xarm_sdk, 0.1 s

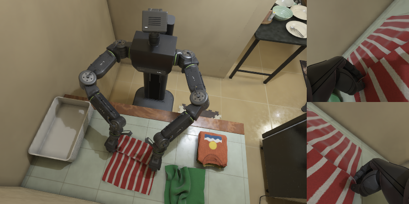R 649 -122 874, 4 -1 -100, 95 -30 4, 4, tips 12 29 104, 18 48 105, 3 44 106, -10 45 102, -24 45 92. L 698 118 875, 6 -1 -100, -99 11 -6, 5, tips 13 -29 104, 18 -47 107, 4 -45 106, -11 -45 102, -24 -46 92. Base. Camera 826 125 1909, -46 -7 -89, -19 98 2
right.set_servo_cartesian([649.5, -121.7, 874.0, 177.7, -0.2, 72.2])
right.set_gripper_position(46)
right.move_thumb(12.2, 29.3, 104.2)
right.move_index(17.6, 47.9, 105.2)
right.move_middle(3.2, 44.5, 105.9)
right.move_ring(-10.1, 45.3, 102.2)
right.move_little(-23.8, 45.1, 92.2)
left.set_servo_cartesian([698.0, 118.3, 874.5, -176.8, 0.0, -96.1])
left.set_gripper_position(53)
left.move_thumb(12.8, -28.7, 104.1)
left.move_index(17.8, -47.5, 106.6)
left.move_middle(3.5, -45.2, 105.7)
left.move_ring(-10.6, -45.4, 102.4)
left.move_little(-23.7, -46.3, 92.1)
base.move(0.0, 0.0, 0.0)

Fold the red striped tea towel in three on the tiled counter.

right.set_servo_cartesian([647.6, -121.2, 871.2, 177.7, -0.1, 72.2])
right.set_gripper_position(0)
right.move_thumb(12.2, 33.3, 104.2)
right.move_index(17.6, 42.9, 105.3)
right.move_middle(3.2, 38.5, 104.9)
right.move_ring(-10.1, 40.3, 102.2)
right.move_little(-22.8, 40.1, 91.2)
left.set_servo_cartesian([696.2, 119.1, 871.7, -176.9, 0.1, -96.2])
left.set_gripper_position(0)
left.move_thumb(12.8, -32.7, 105.1)
left.move_index(17.8, -38.4, 104.6)
left.move_middle(3.5, -39.2, 105.7)
left.move_ring(-10.6, -39.4, 102.4)
left.move_little(-22.7, -40.3, 92.1)
base.move(-0.1, 0.0, 0.0)
